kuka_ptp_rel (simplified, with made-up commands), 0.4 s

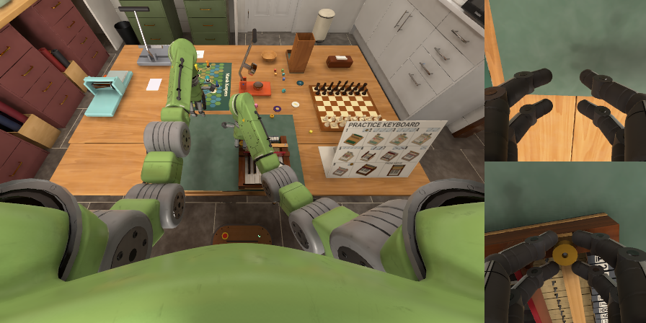R joints -23 19 27 62 127 138 159, 545 1 884, 0 0 -100, 99 -15 0, 13, tips 19 -15 146, 18 15 146, -18 14 147, -18 -15 146. L joints 0 34 50 22 49 -134 50, 651 198 998, 0 1 -100, -100 0 0, 27, tips 18 22 147, 18 -21 147, -18 -21 147, -18 22 147. Torso joints 741. Base. Head 0 63. Camera 98 1 1567, 45 0 -89, 0 -100 0

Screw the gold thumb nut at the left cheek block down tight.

R: PTP_REL {A1 -0.21, A2 -1.05, A3 2.68, A4 -2.22, A5 0.71, A6 -1.02, A7 -20.65}
L: GRIP(27.2)
